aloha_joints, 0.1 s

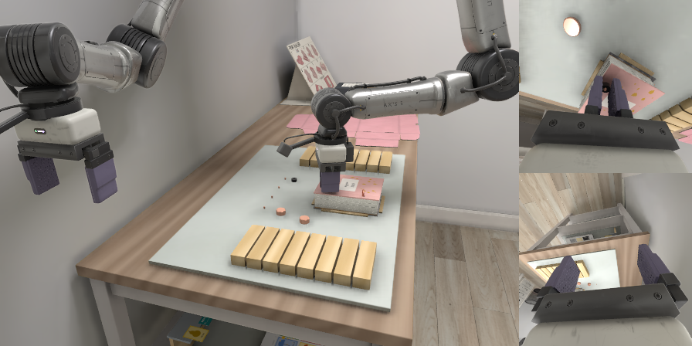R joints 35 15 -25 76 26 -103 20, 580 -222 1005, 0 0 -100, 0 -100 0, 94. L joints -4 22 -66 109 5 -87 -4, 157 52 841, 0 0 -100, -95 -32 0, 13. Torso joints 641. Base. Camera 949 199 1224, -85 -34 -40, -34 94 -6
[-0.064, 0.387, -1.150, 1.901, 0.094, -1.521, -0.070, 0.14, 0.604, 0.262, -0.434, 1.324, 0.458, -1.791, 0.345, 1.00, 0.641, 0.000, 0.000, 0.000]

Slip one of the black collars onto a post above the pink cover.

[-0.062, 0.387, -1.148, 1.888, 0.097, -1.508, -0.073, 0.00, 0.604, 0.262, -0.434, 1.324, 0.458, -1.791, 0.345, 1.00, 0.641, 0.000, 0.000, 0.000]
